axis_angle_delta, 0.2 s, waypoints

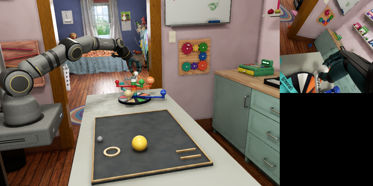R 584 428 154, 10 1 -100, 87 49 9, 21, tips 13 22 104, 18 56 106, 3 55 105. Base. Camera 406 -877 421, 14 95 -29, 99 -16 -5

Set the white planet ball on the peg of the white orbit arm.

position: 0.0 -0.1 -1.1; rotation: -0.89 0.45 -0.04 0.9; gripper: 0.6; thumb: 0.1 1.9 -0.6; index: -0.1 -1.4 -0.4; middle: 0.1 -0.6 -0.2
base: 0.0 0.0 0.0
